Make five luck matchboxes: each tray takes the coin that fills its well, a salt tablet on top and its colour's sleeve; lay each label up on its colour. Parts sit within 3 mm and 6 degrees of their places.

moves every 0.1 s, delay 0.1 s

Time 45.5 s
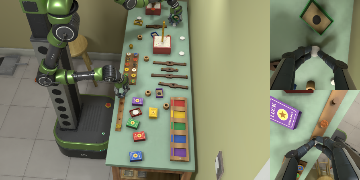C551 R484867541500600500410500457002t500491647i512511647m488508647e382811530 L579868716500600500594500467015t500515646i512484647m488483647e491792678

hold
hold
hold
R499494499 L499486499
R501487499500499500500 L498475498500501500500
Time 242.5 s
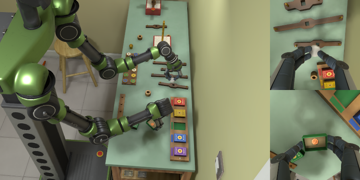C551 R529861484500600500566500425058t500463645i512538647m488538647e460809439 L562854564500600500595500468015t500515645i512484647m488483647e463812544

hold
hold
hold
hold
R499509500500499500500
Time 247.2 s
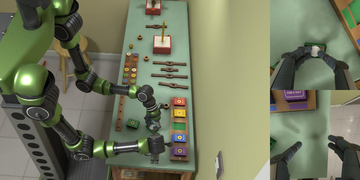C551 R529861437500600500495500400071t500455645i512543647m488543647e443817421 L529867484500600500566500425015t500515645i512484647m488483647e436820527

L499500500
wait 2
L499500500500501500500
L499499500500502500500t500494497i500505498m500505498
Lt500500499i500501499m500501499
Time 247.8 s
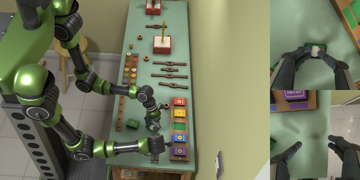C551 R529861438500600500495500400071t500455645i512543647m488543647e443817421 L529867484500600500566500425015t500515645i512484647m488483647e436820527

L499498500t500504500i500498500m500498500
L499491500500499500500t500505500i500497500
L499483500500498500500t500505501
L499483500t500502500
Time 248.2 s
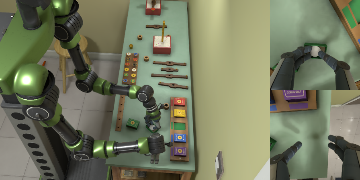C551 R529861438500600500495500400071t500455645i512543647m488543647e443817421 L529866484500600500565500424020t500519645i512482646m488482646e437820527

hold
hold
hold
hold
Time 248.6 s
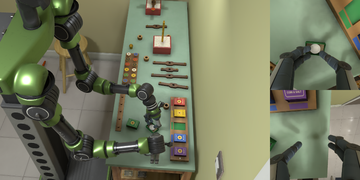C551 R529861438500600500495500400071t500455645i512543647m488543647e443817421 L529863484500600500566500425022t500520645i512481647m488482646e437820527

R507494507502506503500t500501500 L491495502499507498500t500505500i500496500m500495500
R514489517504512506500t500504500i500497500m500497500 L481491504499516497500t500513500i500487500m500486500
R516487536507522507500t500502500i500498500m500498500 L467488508499529495500t500521500i500479500m500479500
R512488554508530508500t500504500i500497500m500497500 L456488510500540493500t500520500i500479500m500479500
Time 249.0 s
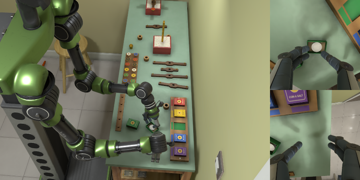C551 R533859442495600503485503401067t500458645i512542647m488542647e447816422 L524861485502600499556498417043t500531645i512471647m488471647e433821529

R503493567508535509500t500500501i500499500m500499500 L449491511500547492500t500514500
R496498574506537509500 L446495512501550491500
R492504575504536510500t500499500 L446500511502549491500
R492508571503535510500 L449505510502547491500
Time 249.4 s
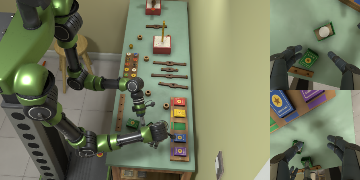C551 R533858463488598513449505414066t500458646i512541647m488541647e446816427 L509859489511599497508497400070t500544645i512457647m488457647e420821533

R494511559502529509500 L457508508502539493500
R497511545501523507500 L467510506502530495500
R498508527500515504500 L480507504502519497500
R499504514 L489504502
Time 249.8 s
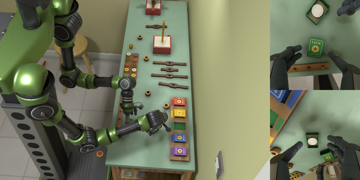C551 R532862479484597518427500432066t500458645i512541647m488541647e446816431 L497862491516598494471499404071t500545645i512457647m488457647e412820536

R499501505500503500500
hold
hold
L499500500
R499501500t500504500i500496500m500496500 L499502500t500496500i500504500m500504500
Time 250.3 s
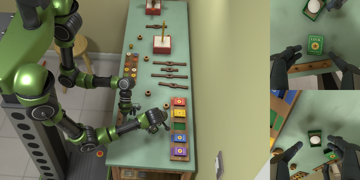C551 R532862481484597518425500434066t500458645i512541647m488541647e446816432 L496862491517598495468500405071t500545645i512457647m488457647e411820536

R499510499t500505500i500495500m500495500 L499509500t500495500i500505500m500505500
R499519499t500505500i500495500m500495500 L499517500t500495500m500505500
R499522499t500505500i500495500m500495500 L499519500t500495500i500505500m500505500
R499519499t500505500i500495500m500495500 L499516500t500495500i500505500m500505500
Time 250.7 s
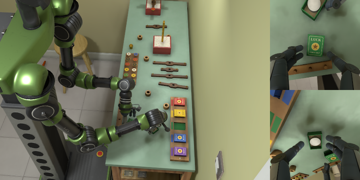C551 R531867481484597518425500433056t500463645i512536647m488536647e445816432 L496866491516598495468500405061t500540645i512461647m488462647e411820536

Rt500505500i500495500m500495500 L499510500t500495500i500505500m500505500
Rt500505500i500495500m500495500 L499505500t500495500i500505500m500505500
Rt500505500i500495500m500495500 Lt500495500i500505500m500505500
Rt500505500i500495500m500495500 Lt500495500i500505500m500505500
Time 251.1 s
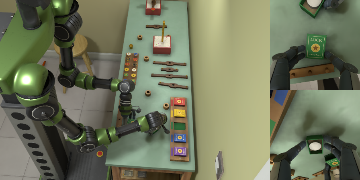C551 R531869481484597518425500434045t500469645i512531647m488531647e445816432 L496869492517598495468500405050t500534645i512467647m488467647e410820536

Rt500505500i500495500m500495500 Lt500495500i500505500m500505500
Rt500502500i500495500m500495500 Lt500499500i500505500m500505500
Rt500502499i500498499m500498499 Lt500498500i500502500m500502500
Rt500506499i500496499m500496499 Lt500494499i500504499m500504499
Rt500511497i500493498m500493498 L499498500t500489497i500506498m500506498
R500495500 L499487500i500507498m500507498
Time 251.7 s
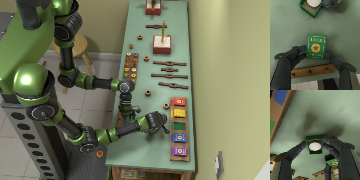C551 R531870481484597518425500434039t500472645i512528647m488528647e445816432 L496868492517598495468500405044t500531645i512470647m488470646e410820536

R499490500i500492498m500492498 L500476500499501499500t500489497i500508498m500508498
R499483500 L504474502497503494500t500490498
R499479499 L509480505495505488500
R499480499500497500500 L511488507494507484500
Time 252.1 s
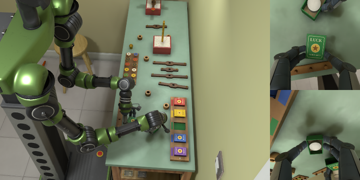C551 R531866481484597518425500434039t500472645i512528647m488528647e445816432 L498862492521597492466499406043t500530645i512470646m488470646e410820536

R500484498501493500500 L512493507494507483500
R501487497501487501500 L509497505496505487500
R501488496501483501500
R501488496500481501500 L502499500
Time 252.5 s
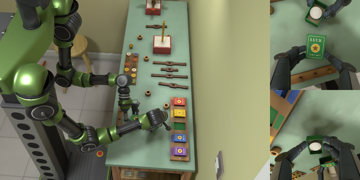C551 R532861480482597517433500426039t500472645i512528647m488528647e448815432 L501861494534593485460500408043t500530645i512470646m488470646e405819536

R500487497500480500500
R495489500500483500500
R489491503500486500500
R485494506
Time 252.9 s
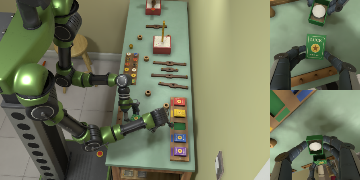C551 R531858479479597513448500415039t500472645i512528647m488528647e451814432 L502860494535592485460500409043t500530645i512470646m488470646e405819536

R484497507
R487498506
hold
hold
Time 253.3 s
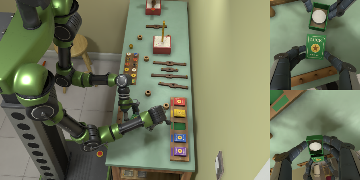C551 R527857481478597512451500413039t500472645i512528647m488528647e449815433 L501860494535592485460500408043t500530645i512470646m488470646e405819536

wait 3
R498499501
R496499502500499500500 L499500500500500499500
R495500503
R494500502
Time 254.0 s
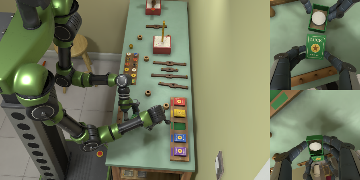C551 R526857482478597512452500412039t500472645i512528647m488528647e449815433 L502861494536592485460501409043t500530645i512470646m488470646e405819536

R494501501
R494501500
R494502500 L499499500500501501500
R494501501 L500498500501501502500
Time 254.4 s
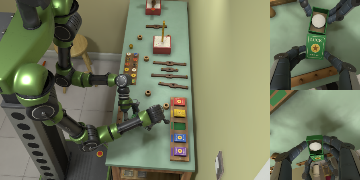C551 R525858482478597512452500412039t500472645i512528647m488528647e447815433 L502861494536592485460501409043t500530645i512470646m488470646e405819536

R494501502 L501496500503503506500
R494499503 L502494500505504509500
R493499503 L504493500506505511500
R492499504 L504493501506505511500
